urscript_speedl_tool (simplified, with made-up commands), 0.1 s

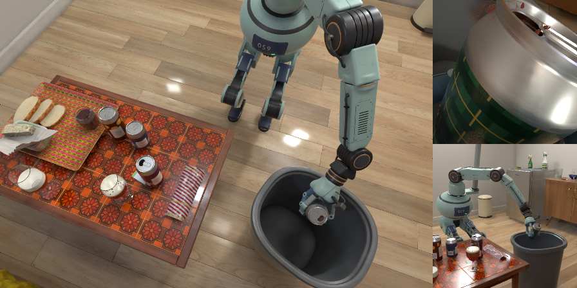R 326 856 167, -42 71 -56, -81 -1 59, 27, tips 0 -37 145, 7 9 139, -10 14 141. Camera 1338, 2 89 45, 100 -3 0

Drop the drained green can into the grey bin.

speedl(in_tool([-0.107, -0.012, 0.096, 0.00, 0.00, 0.00]), a=5)
rq_move(232)
set_thumb([0.000, 0.000, 0.000])
set_index([0.000, 0.000, 0.000])
set_middle([0.000, 0.000, 0.000])
